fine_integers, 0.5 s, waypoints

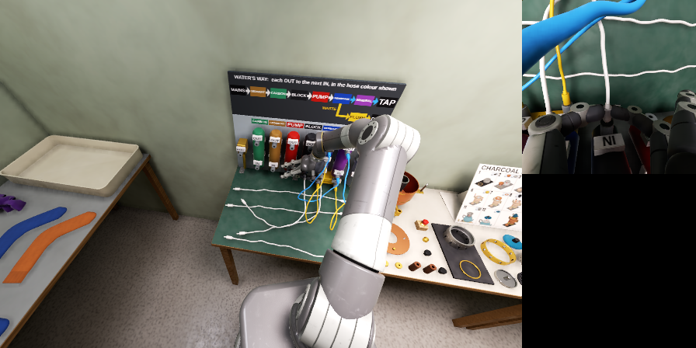R 696 -178 881, 15 13 -98, 32 93 18, 7, tips 0 -18 157, 30 116 164, 0 12 160, -30 126 155. Base. Head -8 48. Camera 17 146 1712, 66 -9 -74, -14 -99 0
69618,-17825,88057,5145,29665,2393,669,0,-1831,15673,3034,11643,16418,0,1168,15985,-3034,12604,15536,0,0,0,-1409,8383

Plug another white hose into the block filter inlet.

70175,-18030,88169,5105,29629,2368,0,0,-1220,15363,3034,11899,16235,0,161,15407,-3034,12561,15583,11,0,-2,-1407,8382
